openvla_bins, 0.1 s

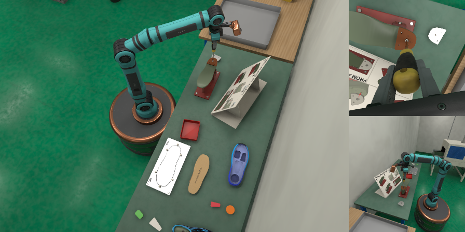R 244 -442 1591, 11 43 90, -5 -90 43, 31. Base. Camera 1588, -9 -43 -90

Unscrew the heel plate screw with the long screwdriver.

128 128 128 124 111 91 50 128 128 128
